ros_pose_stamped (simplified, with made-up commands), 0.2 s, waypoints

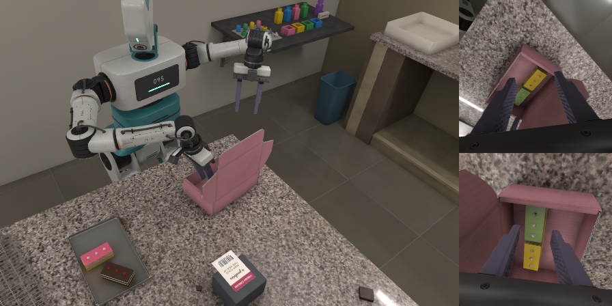R 529 -81 113, 14 27 -95, -99 7 -13, 49. L 456 175 262, 14 -21 -97, 72 69 -5, 60. Base. Camera 1174 -690 1044, -50 55 -67, 70 71 6
right_pose: {position: {x: 0.5288, y: -0.0813, z: 0.1133}, orientation: {x: -0.681, y: 0.716, z: 0.048, w: 0.145}}
right_gripper: {position: 0.0487}
left_pose: {position: {x: 0.4558, y: 0.1754, z: 0.2620}, orientation: {x: 0.386, y: 0.914, z: -0.071, w: 0.105}}
left_gripper: {position: 0.0596}
base: {forward: 0.0000, left: 0.0000, turn_left: 0.000}

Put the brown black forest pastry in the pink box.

right_pose: {position: {x: 0.5229, y: -0.1294, z: 0.1192}, orientation: {x: -0.636, y: 0.754, z: 0.049, w: 0.153}}
right_gripper: {position: 0.0517}
left_pose: {position: {x: 0.4557, y: 0.1750, z: 0.2624}, orientation: {x: 0.386, y: 0.914, z: -0.070, w: 0.105}}
base: {forward: -0.0001, left: 0.0000, turn_left: 0.000}
